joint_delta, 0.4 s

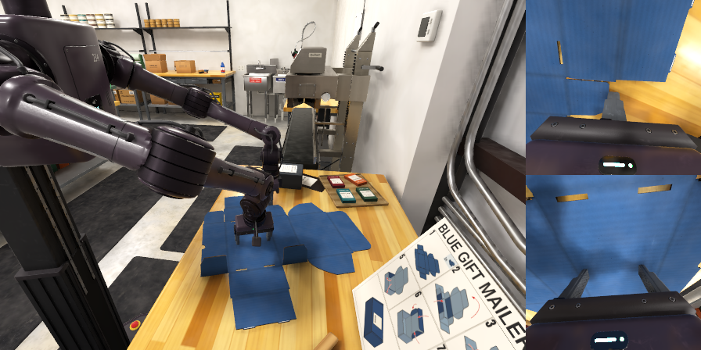R joints 70 18 -112 70 -41 3 52, 486 -9 18, 0 35 -94, -100 -1 0, 91. L joints 61 15 -80 32 -67 -16 102, 584 204 13, 0 0 -100, -1 100 0, 0. Torso joints 923. Base. Camera 414 -658 596, 14 88 -46, 99 -16 0

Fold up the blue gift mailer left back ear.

R496497498494502500498501 L508516509536481490519500 B500500500
